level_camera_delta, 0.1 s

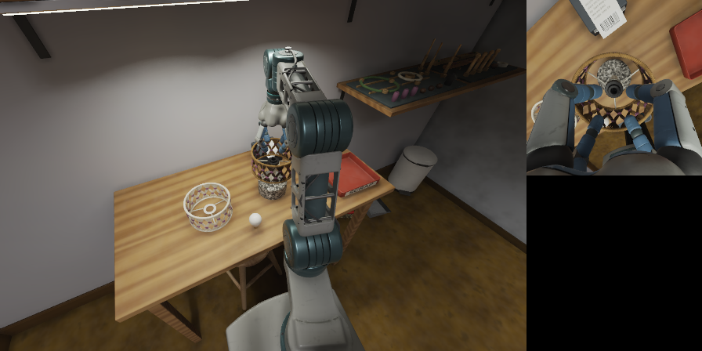R 39 454 614, 0 100 0, 62 1 -79, 58, tips 0 -39 157, 39 0 157, 0 38 157, -39 0 158. Base. Head -18 45. Camera 698, 0 71 71, 100 0 0

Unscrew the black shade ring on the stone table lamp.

R499505500500500500499t500500500i499500500m500499500r502500500
